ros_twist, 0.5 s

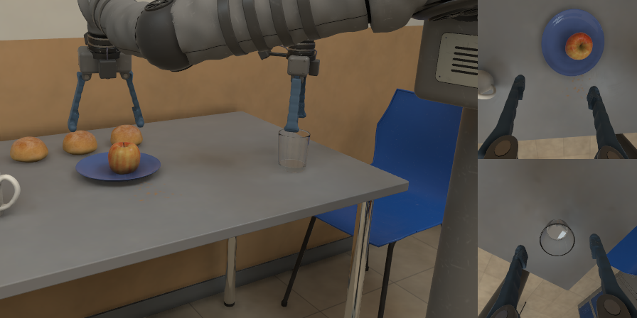R 525 -128 126, 0 0 -100, 50 -87 0, 124. L 701 299 157, 15 -8 -99, -44 -90 0, 124. Camera -260 925 479, 64 -69 -33, -73 -69 4

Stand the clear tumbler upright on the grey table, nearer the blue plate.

right_twist: {linear: {x: -0.001, y: -0.003, z: -0.124}, angular: {x: 0.00, y: 0.00, z: 0.00}}
right_gripper: {position: 0.124}
left_twist: {linear: {x: 0.000, y: 0.000, z: 0.000}, angular: {x: 0.00, y: 0.00, z: 0.00}}
left_gripper: {position: 0.124}
